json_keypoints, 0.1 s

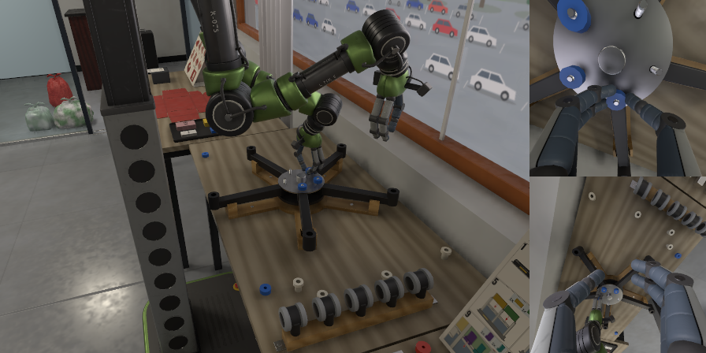R 449 -299 361, 0 0 -100, -86 -51 0, 37, tips 0 -27 145, 12 27 147, -12 26 147. L 401 28 97, 0 -2 -100, -43 90 -2, 16, tips 0 18 144, 12 -11 144, -12 -20 146. Base. Camera -85 -1026 740, 26 83 -50, 95 -32 -3
{"right": {"points": [449.9, -299.7, 481.1, 473.7, -284.9, 361.0, 425.0, -313.6, 361.1], "thumb": [0.0, -27.0, 145.5], "index": [11.5, 26.9, 146.6], "middle": [-11.5, 26.4, 146.7]}, "left": {"points": [400.6, 30.2, 216.5, 393.0, 44.1, 96.2, 408.3, 11.5, 96.8], "thumb": [0.0, 17.9, 144.4], "index": [11.5, -10.7, 144.3], "middle": [-11.5, -19.7, 146.1]}, "base": [0.0, 0.0, 0.000]}

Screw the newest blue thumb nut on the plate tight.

{"right": {"points": [450.2, -299.6, 480.9, 474.1, -284.9, 360.9, 425.3, -313.7, 361.0], "thumb": [0.0, -27.5, 145.5], "index": [11.5, 27.2, 146.5], "middle": [-11.5, 26.1, 147.0]}, "left": {"points": [404.1, 29.5, 217.6, 396.7, 44.8, 97.2, 412.7, 9.5, 98.0], "thumb": [0.0, 19.9, 144.4], "index": [11.5, -12.7, 144.3], "middle": [-11.5, -21.7, 146.1]}, "base": [0.0, 0.2, 0.000]}
